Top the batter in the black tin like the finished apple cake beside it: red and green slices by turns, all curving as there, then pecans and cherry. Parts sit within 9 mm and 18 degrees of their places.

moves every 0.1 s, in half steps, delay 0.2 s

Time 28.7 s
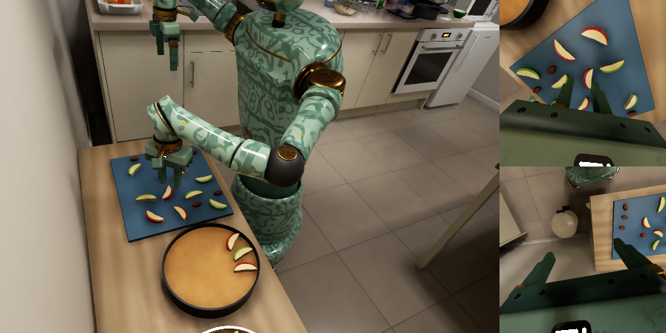C540 R452606494500600500551500414110e439555565 L468652406501600500405501531032e535602377

L414508570501498502500
L420516565501498502500
L429524555499498502500
L448530539
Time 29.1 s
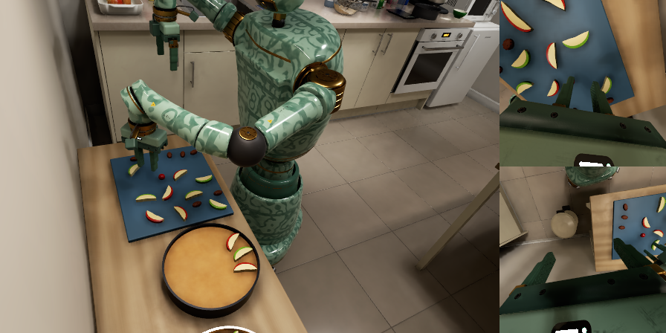C540 R452606494500600500551500414110e439555565 L450653421501600500405501530032e515602391

L468532524
L487524511
L498514501
L500504500
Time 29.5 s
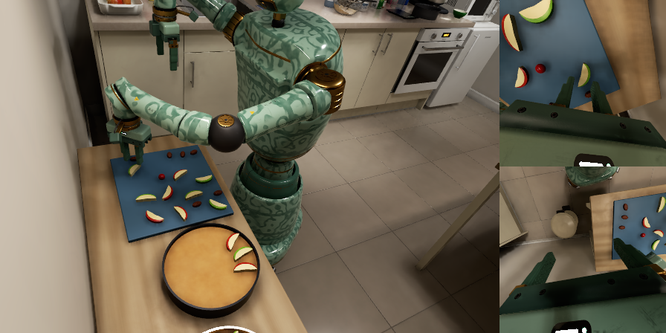C540 R451606494500600500551500414110e439555565 L438659431501600500404501529032e505605404

hold
hold
L501514498
L501526496499500502497
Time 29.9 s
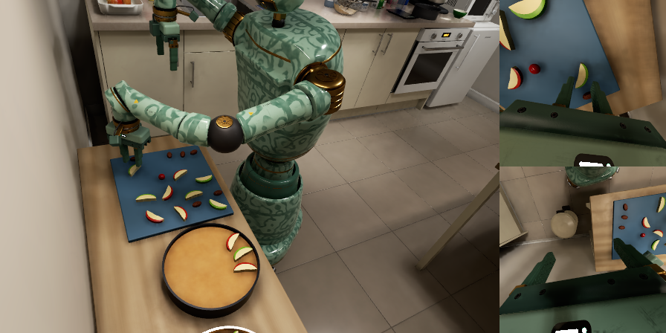C540 R452606494500600500551500414110e439555565 L437661431501600500404501529032e505607405

L502528499
L502522501499500502497
L502514501
L500506500500500500497
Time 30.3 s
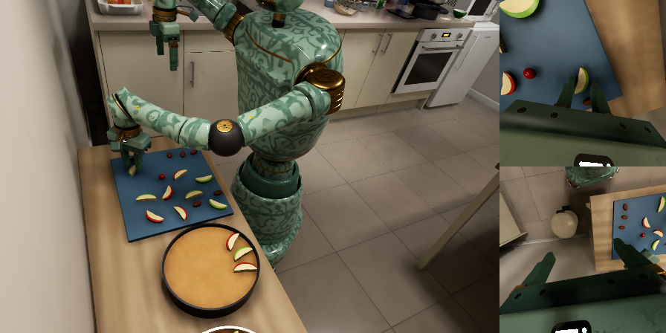C540 R451606494500600500551500414110e439555565 L437666430500600500404500529026e506609405

hold
L501500502500500500497
L502498501
L500498500500500500497
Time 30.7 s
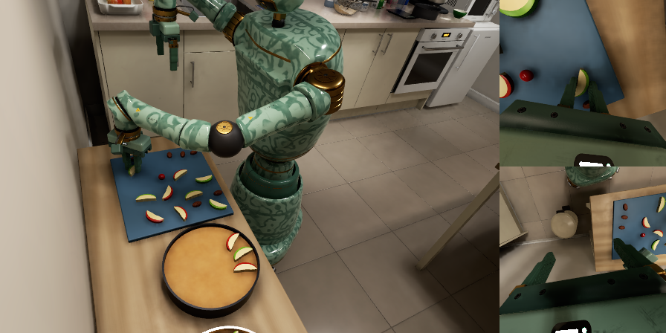C540 R451606494500600500551500414110e439555565 L437668430500600500404500529021e506611405

L500498500
L502496501
L502476501
L502456499
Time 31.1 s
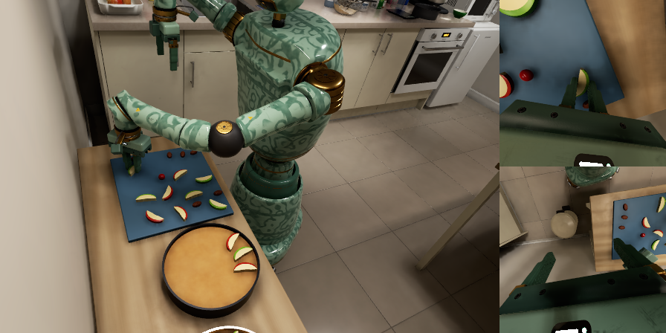C540 R451606494500600500551500414110e439555565 L437668431500600500404500529020e506610405

L510452493500496500500
L521456483500494500500
L540464468500492500500
L557468453500488500500
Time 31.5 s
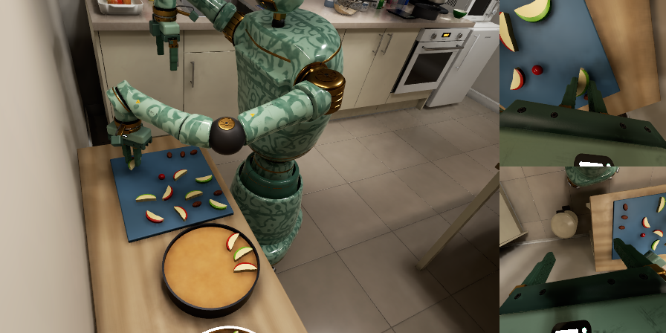C540 R451606494500600500551500414110e439555565 L439659429500600500404500527020e506607403

L570474441501486498500
L576480436502486499500
L578488435501486498500
L580496435501486498500
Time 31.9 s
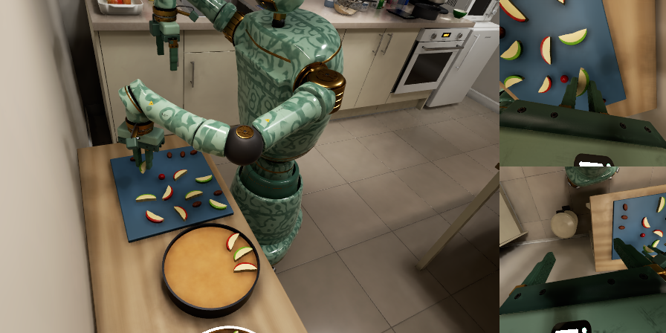C540 R452606494500600500551500414110e439555565 L451653418499600500402499519020e516603391

L580500435501486498500
L581500433501486498500
L580500435501486498500
L580500435501486498500
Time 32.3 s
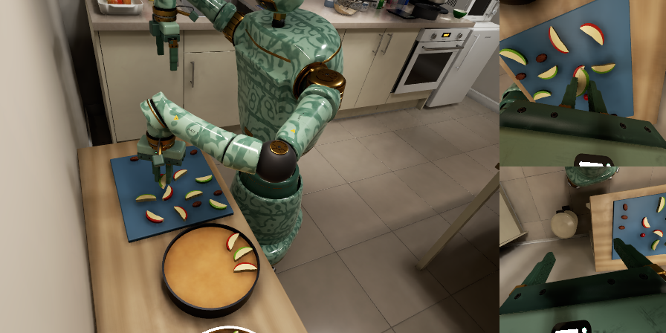C540 R452606494500600500551500414110e439555565 L468652404499600500400499508020e533601378

L578500435500488500500
L578500435500488500500
L580502435501486498500
L578504437501486498500
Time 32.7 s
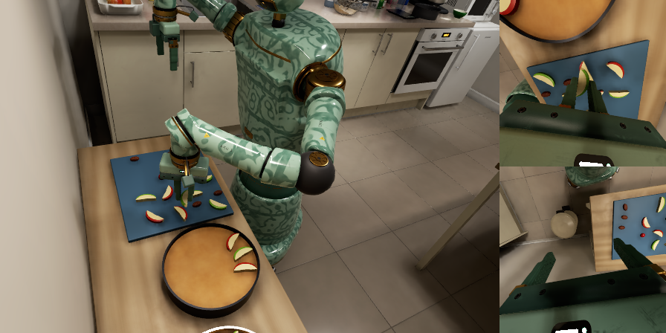C540 R452606494500600500551500414110e439555565 L484652390499600500400499499020e553600371

L573508439501486498500
L564512447500486500500
L548516461498490499500
L530518475498494499500
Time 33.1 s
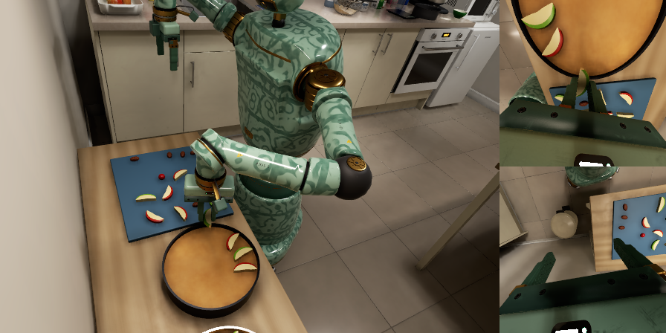C540 R452606494500600500551500414110e439555565 L500653376499600501401499488020e571599369

L513514489
L505508497500498500500
hold
hold
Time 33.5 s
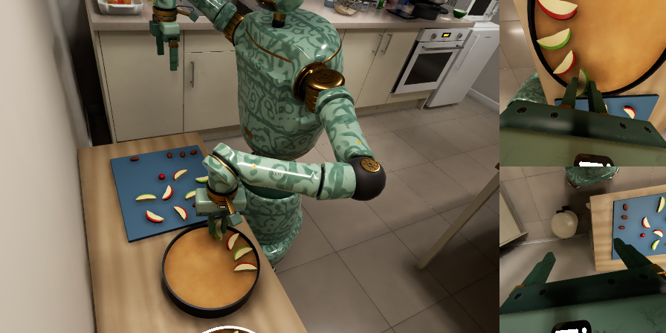C540 R452606494500600500551500414110e439555565 L506657371499600500401499484020e579599369

L500500500
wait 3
L498506499
L496514499500502500500
L498518499
L500514500
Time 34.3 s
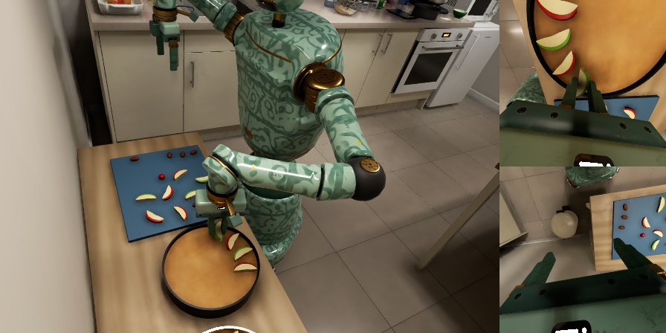C540 R452606494500600500551500414110e439555565 L506658371499600500401499483020e579600369

L502508501
L502504501501500498505
L500502500
hold
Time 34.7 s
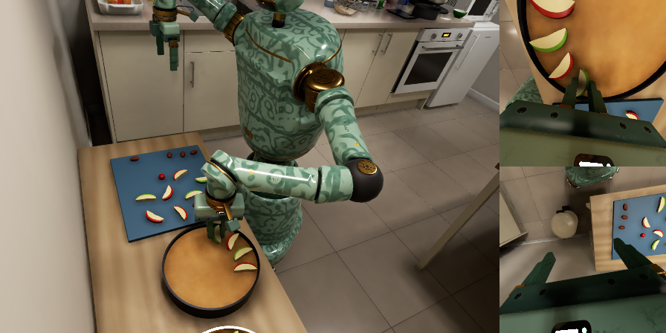C540 R452606494500600500551500414110e439555565 L505661371499600500401499484020e579601369

hold
hold
L502480501
L499462502
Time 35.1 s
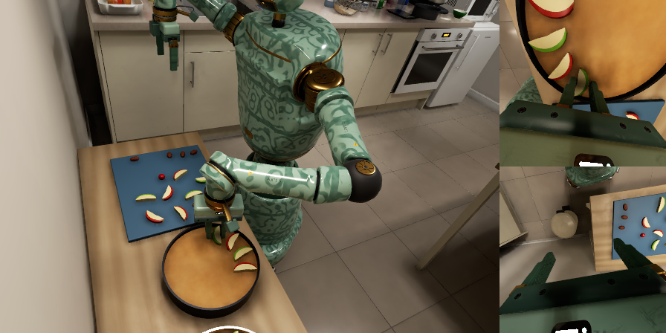C540 R452606494500600500551500414110e439555565 L505661371500600501401500484025e578601369

L494464513498506501500
L487476525498512499507
L475484545500520500500
L464486563502526501500
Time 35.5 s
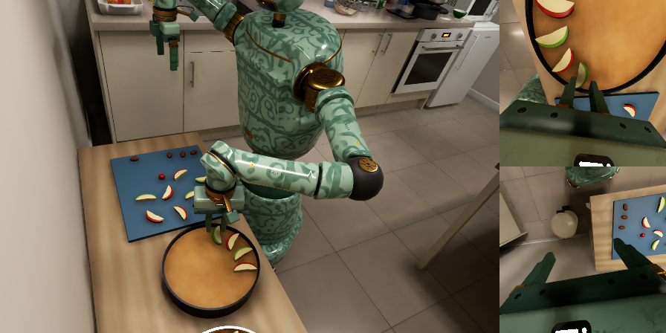C540 R452606494500600500551500414110e439555565 L505655373500600499401500487025e578599369

L456488577500528500500
L451492586500528500500
L451496588500528500500
L451498588500528500500
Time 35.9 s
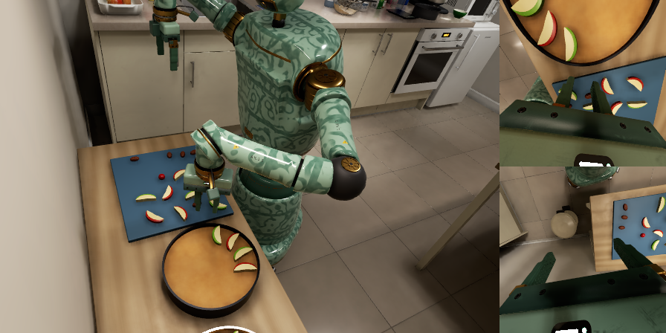C540 R452606494500600500551500414110e439555565 L496653387500600499400500506032e569600369

L451498588499528502500
L451498588501528502500
L452504590502528501500
L453508587500528500500
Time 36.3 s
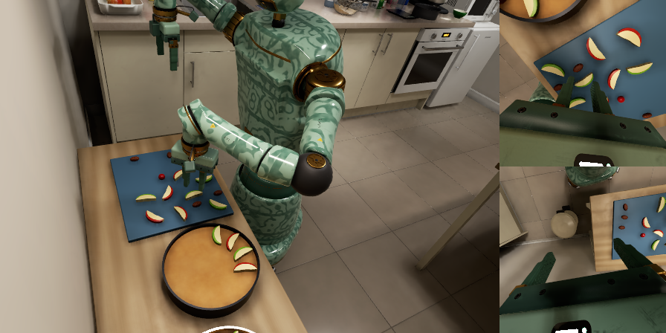C540 R452606494500600500551500414110e439555565 L486652406500600499404500527032e552602371

L455516579500528500500
L460522570502526501500
L471530552502522501500
L483532533499516502500
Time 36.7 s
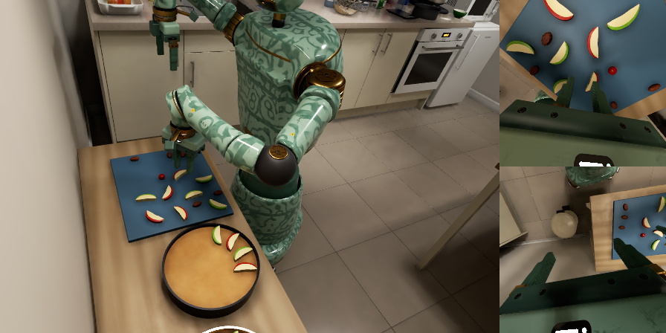C540 R452606494500600500551500414110e439555565 L476655424500600499412501547032e534604378

L493524517499508502500
L499512504
hold
hold
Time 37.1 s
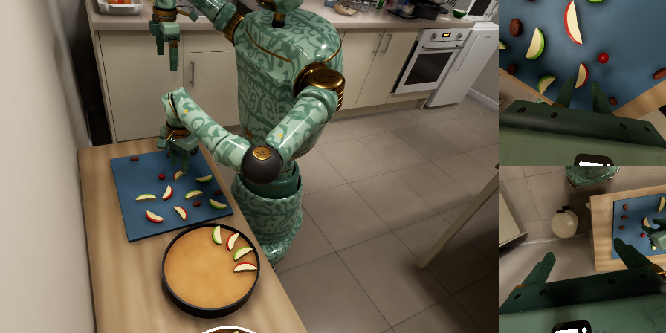C540 R452606494500600500551500414110e439555565 L472661431500600499417500555032e527609383

hold
L502512501
L501526498500498500497
L501528498
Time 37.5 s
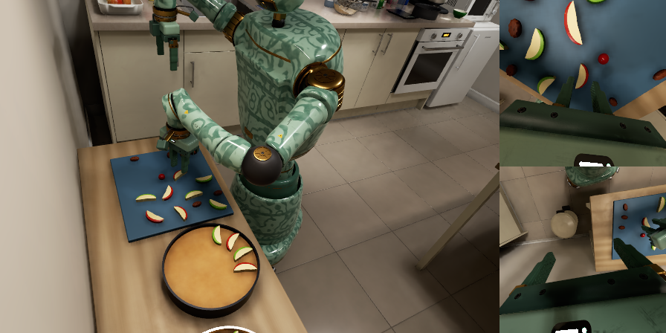C540 R452606494500600500551500414110e439555565 L472661430499600500417500555032e528610383

L502522499500500500497
L502514501
L500506500500500500497
hold
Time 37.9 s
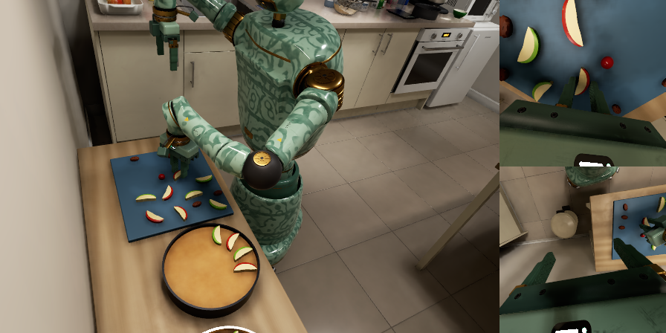C540 R452606494500600500551500414110e439555565 L473667430500600500416500555027e529613384

L502500501502500501497
hold
L500498500500500500497
L500494500
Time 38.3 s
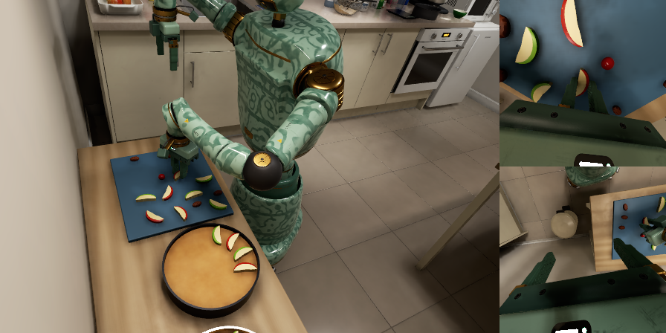C540 R452606494500600500551500414110e439555565 L472668430500600501416500555021e529614384

L500476500
L502456499
L505452489500494500500
L511458476500486500500
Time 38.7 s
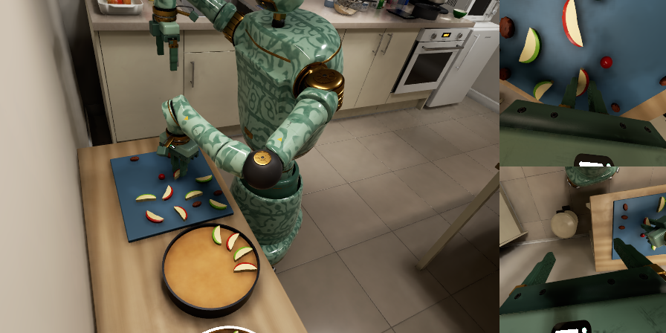C540 R451606494500600500551500414110e439555565 L472664430500600500416500555020e529613383

L519464455500474500500
L526468437500462500500
L532474422500454500500
L534480414500448500500
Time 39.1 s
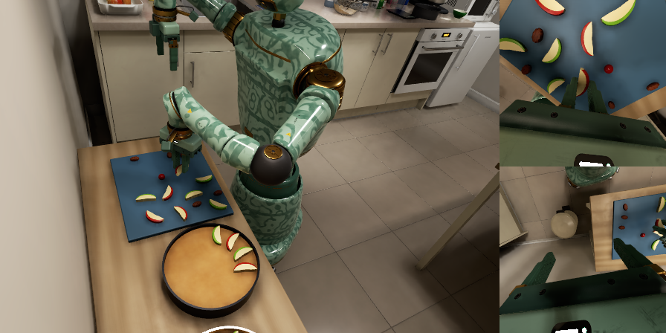C540 R451606494500600500551500414110e439555565 L475655422499600500409499542020e532605379

L535488410499444498500
L537494411499444498500
L535498410498446499500
L535500410500444500500
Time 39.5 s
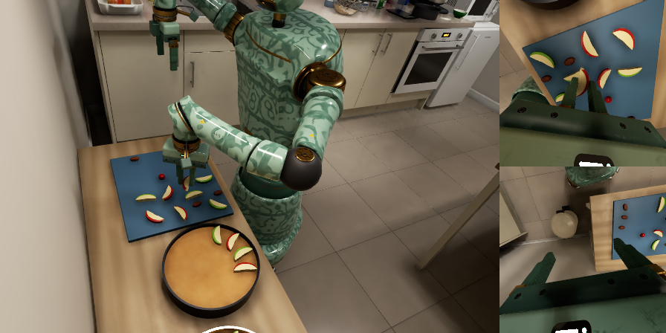C540 R452606494500600500551500414110e439555565 L482652404500600500400500504020e546600372

L537502411500444500500
L537504413498446499500
L533508418498452499500
L528512429500460500500
